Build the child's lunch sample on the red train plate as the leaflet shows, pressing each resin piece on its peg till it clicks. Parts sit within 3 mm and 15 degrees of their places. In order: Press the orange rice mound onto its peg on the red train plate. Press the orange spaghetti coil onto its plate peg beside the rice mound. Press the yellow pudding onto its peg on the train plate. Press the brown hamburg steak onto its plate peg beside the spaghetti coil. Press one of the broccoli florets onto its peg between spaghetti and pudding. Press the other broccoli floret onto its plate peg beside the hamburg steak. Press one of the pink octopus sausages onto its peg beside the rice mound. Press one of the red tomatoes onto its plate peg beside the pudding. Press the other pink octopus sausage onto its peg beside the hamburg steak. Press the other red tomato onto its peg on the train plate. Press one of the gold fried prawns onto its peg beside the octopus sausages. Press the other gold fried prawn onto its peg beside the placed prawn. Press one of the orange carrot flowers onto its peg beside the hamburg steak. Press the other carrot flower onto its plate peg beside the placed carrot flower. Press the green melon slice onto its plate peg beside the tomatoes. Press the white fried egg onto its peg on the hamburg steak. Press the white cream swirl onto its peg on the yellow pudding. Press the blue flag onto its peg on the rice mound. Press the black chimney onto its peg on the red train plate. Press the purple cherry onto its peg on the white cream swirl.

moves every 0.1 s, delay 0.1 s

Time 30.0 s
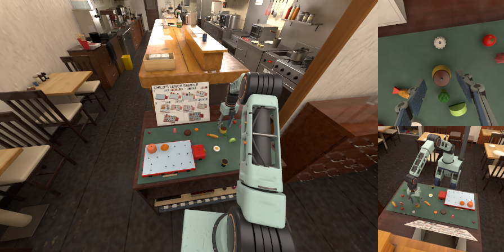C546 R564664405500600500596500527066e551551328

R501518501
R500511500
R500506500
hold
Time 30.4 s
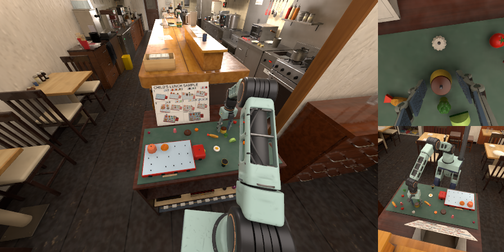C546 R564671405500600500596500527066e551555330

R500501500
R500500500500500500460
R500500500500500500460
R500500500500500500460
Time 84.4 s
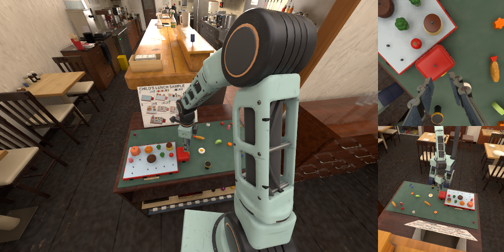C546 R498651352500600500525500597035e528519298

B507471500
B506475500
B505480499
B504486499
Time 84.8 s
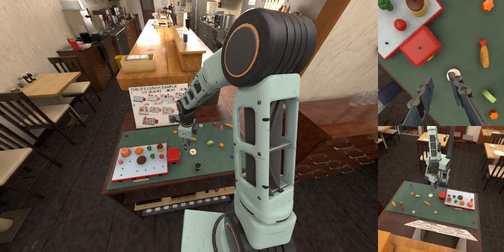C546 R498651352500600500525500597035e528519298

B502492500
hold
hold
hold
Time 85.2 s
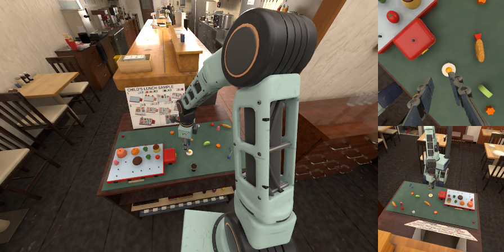C546 R498651352500600500525500597035e528519298

hold
R503495503500501500508
R508490508500503500500
R518488518500506500500
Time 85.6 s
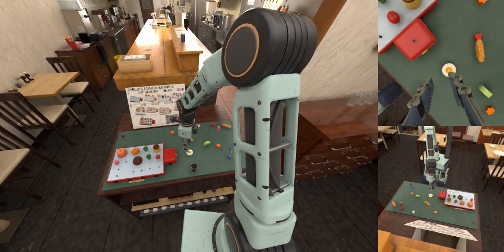C546 R499651353500600500526500597036e528518297

R528489528500508500500
R534493533500509500500
R536496535500510500500
R536497536500511500500
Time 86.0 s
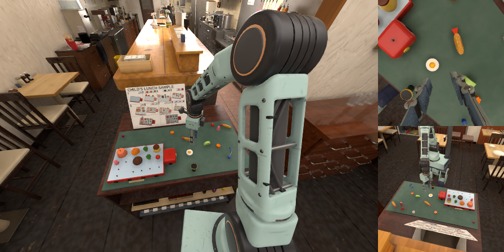C546 R510646363500600500537500593043e533520300

R537498537500511500500
R537500536500510500500
R536501535501510500500
R536502536501511499500
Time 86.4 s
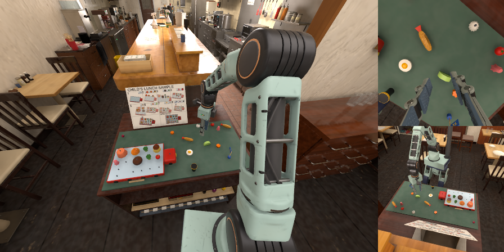C546 R526645379499600499551501586043e538525308

R536503536501511499500
R537507536501511500500
R536510536501510500500
R533515533500510500500
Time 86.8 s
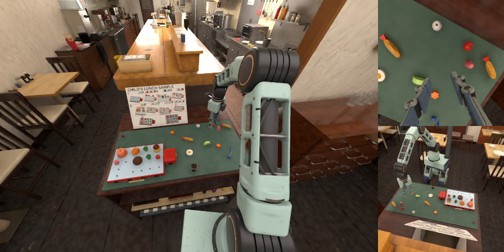C546 R541647395500600500564500577043e544535318

R527520528500509500500
R521525521501508499500
R514526514502507499500
R507522508501505500500
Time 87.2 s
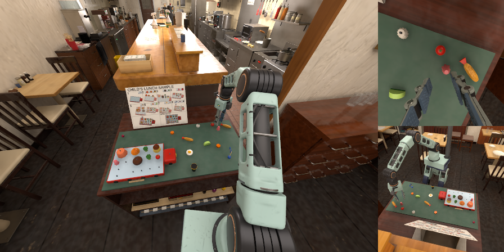C546 R554655407499600499574501567043e548549328

R503515503501503500500
R500507501
hold
hold
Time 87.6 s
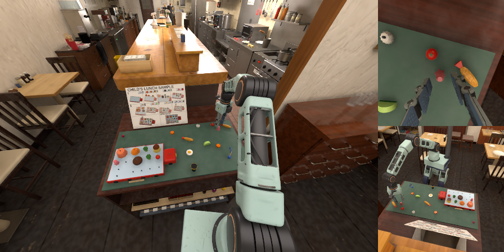C546 R556662409499600500578500563043e549554330

R500500500
R500502500
R499510499
R499518498
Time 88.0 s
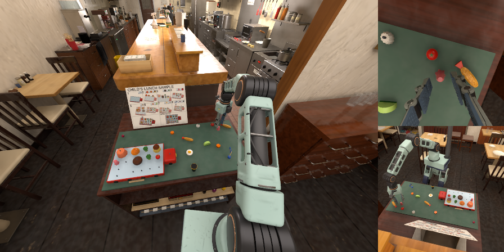C546 R556662409500600500578500563043e549554330

R499519499
R500516500
R500510500
R500505500
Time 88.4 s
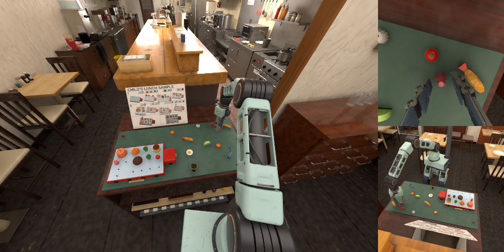C546 R556670409500600500578500563043e549557332

hold
R500501500
R500500500500500500460
R500500500500500500460
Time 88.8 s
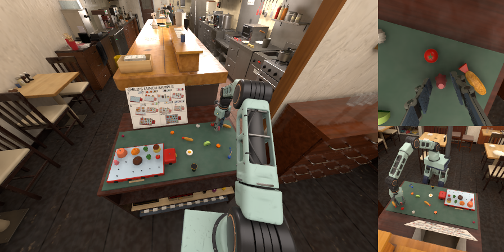C546 R556671409500600500578500563043e549558332

R500500500500500500460
hold
hold
hold
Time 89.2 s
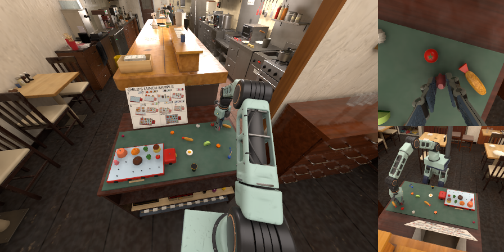C546 R556671409500600500578500563022e549558332

R500499500
R499492499
R497483498500501500500
R489474495500502500500
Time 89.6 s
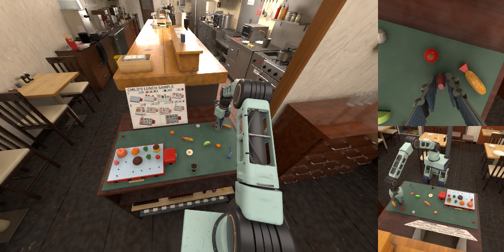C546 R555670409500600500578500563022e549557332

R481470491499503500500
R470472486499504500500
R461477481500505500500
R454483478500505500500
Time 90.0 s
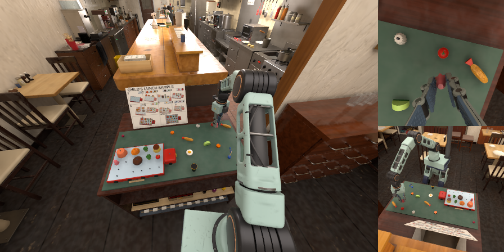C546 R547658405500600500581500559022e545547327

R451488476499505500500
R451493476499505500500
R450496476499504500500
R450498476499504500500
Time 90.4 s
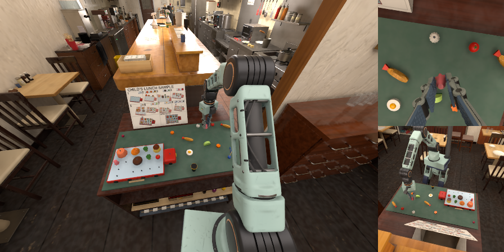C546 R526652395500600501585500553022e534537319

R450499476499505500500
R450500476500505501500
R450500476500505501500
R450500475500505500500
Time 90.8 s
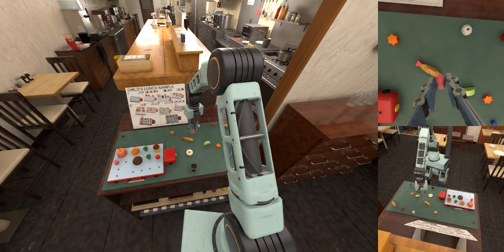C546 R504652384500600500588500547022e523532314

R449500476500504500500
R450500476499504501500
R450500476499505501500
R449500476500505500500
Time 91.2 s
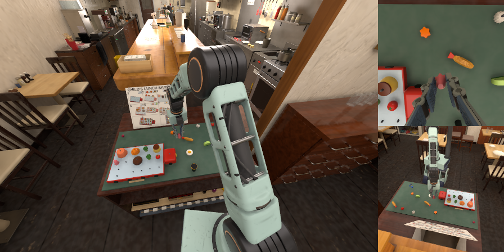C546 R482652373500600500591500540022e513531309

R449500476500505500500
R449500475500505500500
R450500476500505501500
R450500476500504501500
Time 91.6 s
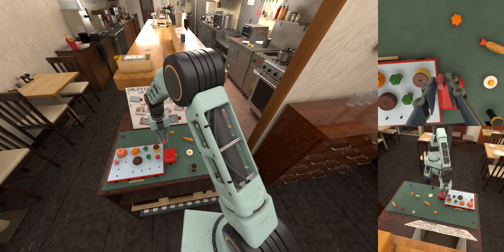C546 R460652362500600500594500533022e502532304

R450500476500504500500
R449501476500505500500
R449502476500505501500
R450504476500505501500
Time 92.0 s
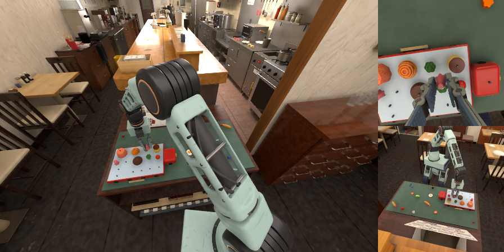C546 R438652352500600500597500526022e490535300

R451505476500504501500
R454508478500504501500
R460511481501504501500
R474513488
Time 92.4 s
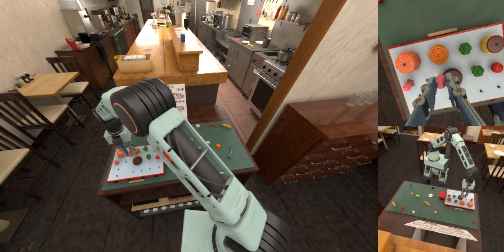C546 R416654342500600500598500519022e479543296

R487511494500501501500
R496507499
R499502500
hold
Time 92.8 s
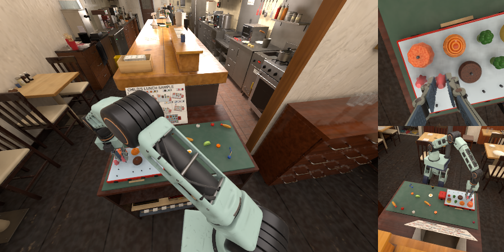C546 R409659338499600500599501517022e474548294

hold
R501507502497500501500
R501514503494500502500
R501512502495500502500
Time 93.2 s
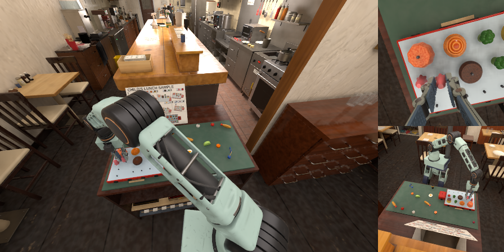C546 R409660338499600499599502517022e474549296

R500505501
R500503499
R500506500
R500506500
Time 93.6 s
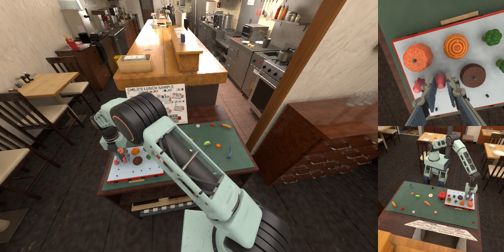C546 R409664339497600494598504517022e474551299

R500504500
hold
R500503500
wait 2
R500505500
R500508500
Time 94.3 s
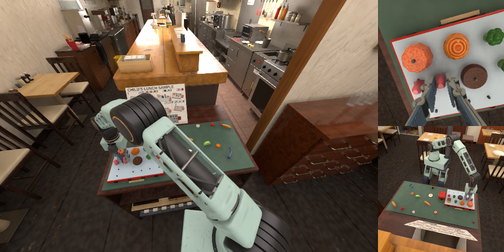C546 R409665339497600494598504517022e474552299

R500511500
R500515500
R500516501
R500517501
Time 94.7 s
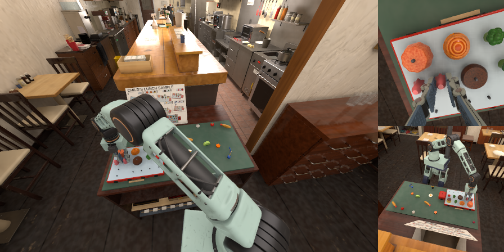C546 R408665339496600495598504517022e473553300

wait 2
R500511501
R500505501
R500500501
R500497501
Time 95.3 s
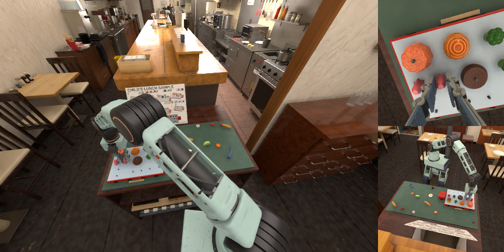C546 R409665339497600494598504517022e474552299

hold
hold
R500497501500500500510
R500497501500500500509
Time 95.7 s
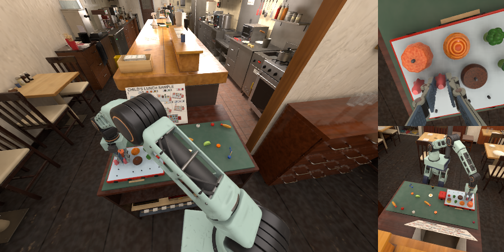C546 R409665338497600494598504517022e474552299

hold
R501500499
R500497499500500498500
R500489500501500497500
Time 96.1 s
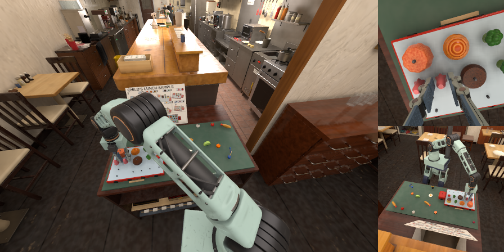C546 R409664339497600494598504517031e474551299

R501482500501500497500
R504477502
R514479508500500499516
R527484516
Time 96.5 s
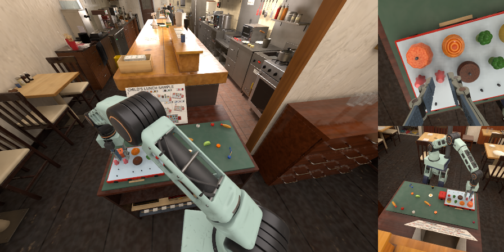C546 R410657339500600495599501517031e475549297

R539489523
R544493526500501500500
R546496527
R546497526
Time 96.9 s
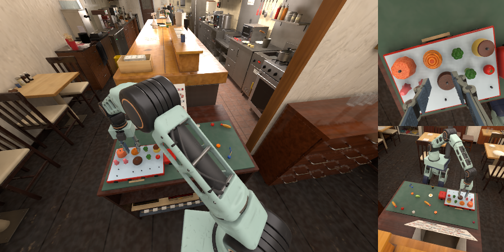C546 R425651348500600495599500516047e484541300

R546498527
R546499527501500500500e518492507
R546500527e518493507
R546500527
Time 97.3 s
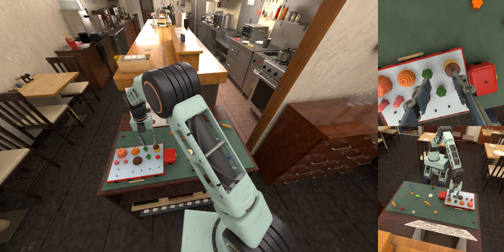C546 R445651360500600496599501516047e493536304

R547500528
R546500527
R546500527501500499500
R546500527
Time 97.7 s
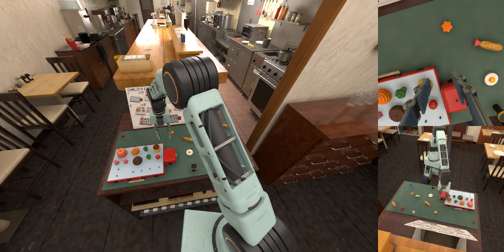C546 R465651372500600496599501516047e503535309

R546500527501500500500
R547501528
R547501527
R546500527
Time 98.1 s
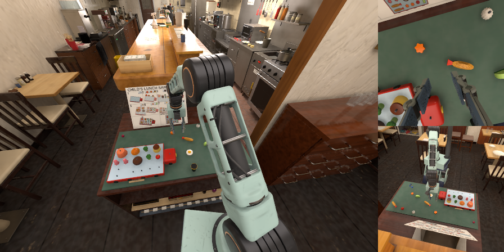C546 R486651384500600498599501516047e512536314

R546500527
R546500527501500500500
R547501527
R546501528501501500500
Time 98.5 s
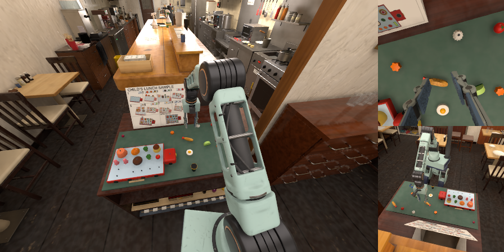C546 R506651396500600498599501516047e521540321

R546503528
R546505528
R545508527502500499500
R544512525
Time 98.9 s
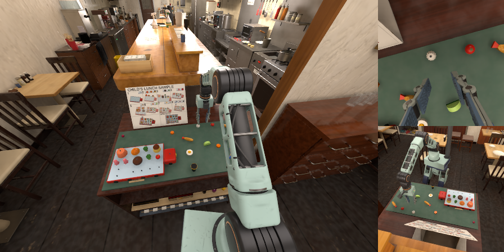C546 R527652408500600498599501515047e531549328

R538517522501500500500
R530522518
R519522512501500500500
R509518506
